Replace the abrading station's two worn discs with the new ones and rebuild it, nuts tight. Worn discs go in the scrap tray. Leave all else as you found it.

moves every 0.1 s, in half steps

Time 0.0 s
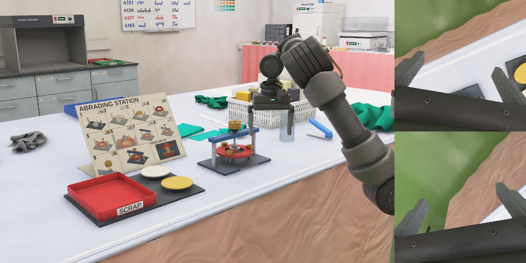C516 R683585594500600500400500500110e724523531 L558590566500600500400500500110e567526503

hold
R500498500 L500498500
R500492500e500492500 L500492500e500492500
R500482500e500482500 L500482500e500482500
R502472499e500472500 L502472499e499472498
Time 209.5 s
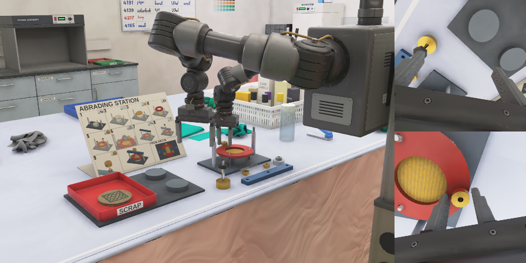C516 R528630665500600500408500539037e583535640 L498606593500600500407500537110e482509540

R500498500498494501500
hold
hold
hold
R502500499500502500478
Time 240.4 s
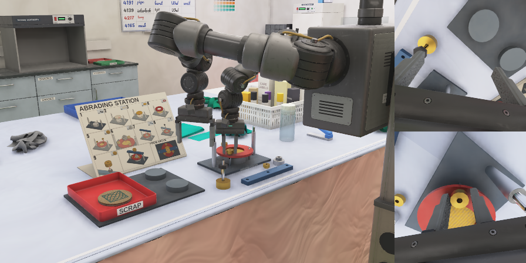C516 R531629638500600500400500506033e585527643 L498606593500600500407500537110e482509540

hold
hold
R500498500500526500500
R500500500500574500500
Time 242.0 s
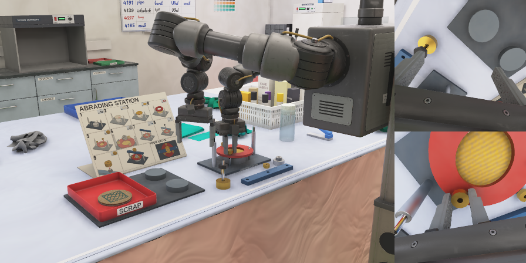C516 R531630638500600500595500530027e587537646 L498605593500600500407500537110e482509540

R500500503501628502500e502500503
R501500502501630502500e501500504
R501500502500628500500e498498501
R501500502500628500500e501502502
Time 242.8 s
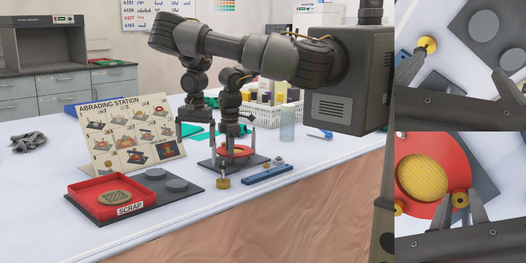C516 R531630638500600500519500402027e587537646 L498606593500600500407500537110e482509540

R502500503500628500500e502504503
R502500503500628500500
R502500503500602500500
R502500503500554500500
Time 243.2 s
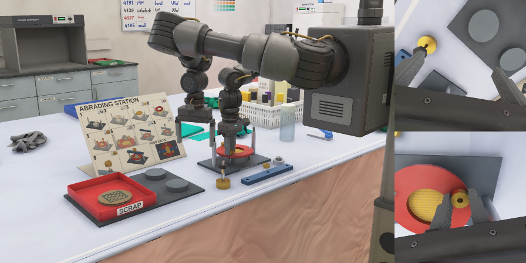C516 R531630638500600500436500423027e588540646 L498606593500600500407500537110e482509540

R502500503500516500510
hold
hold
hold
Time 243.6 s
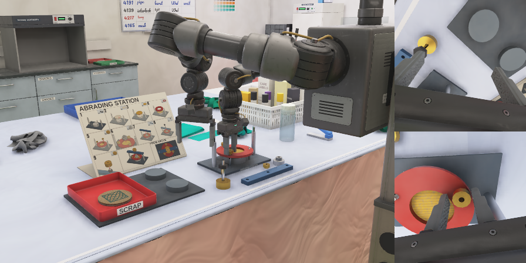C516 R532630638500600500434500425037e588540646 L498606593500600500407500537110e482509541

R500500497500472500500
R500500497500426500500
R499498498500390500500e492470496
R500498500500376500500
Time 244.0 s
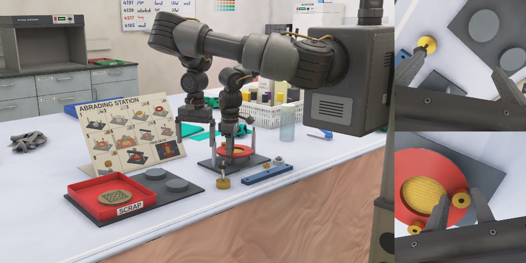C516 R532630638500600500471500404037e587538646 L498606593500600500407500537110e482509541

R500498500500376500500
R502500499500376500500
R500500500500374500500e490466490
R500500500500376500500
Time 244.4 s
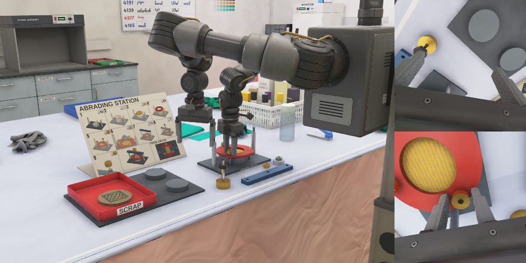C516 R532630638500600500564500423037e586532645 L498605593500600500407500537110e482509540

R500498500500374500500e496484495
R500498500500374500500e498500501
R501500502500376500500e500504503
R501500502500374500500e498500501
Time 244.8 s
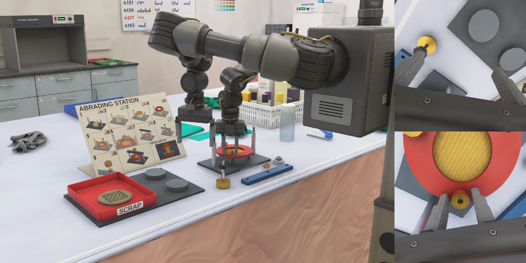C516 R532630638500600500599500488037e585530644 L498605593500600500407500537110e482509540

R500500500500374500500e500502500
R499500498498374501500e501500502
R499500498498374501500e501498502
R500500500500376500500e501496502
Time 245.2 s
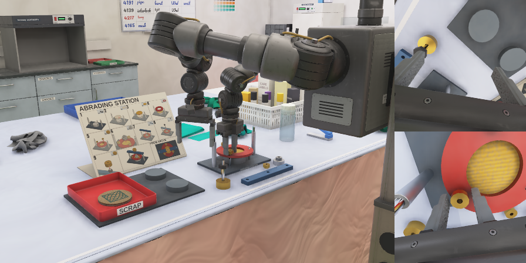C516 R531630638500600500565500576037e585530644 L498606593500600500407500537110e482509540

R501498502501376502500e500496500 Le502496499
R502500499500376500500e500500500
R500496500500374500500e499496498
R502504499500374500500e497504500
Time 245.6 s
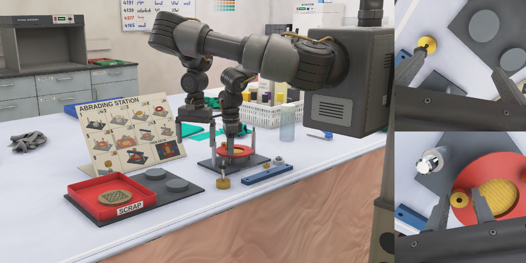C516 R532630638500600500484500599037e585529644 L498605593500600500407500537110e482509540

R500498500500374500500e500500500
R500500500500374500500e501506502
R500500500500376500500e503504500
R501500502500374500500
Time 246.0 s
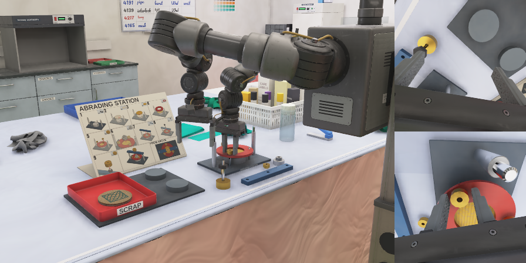C516 R532630638500600500414500551037e585530644 L498606593500600500407500537110e482509541

R500500500500400500500e496494498
R500498500500446500500
R502500499
hold
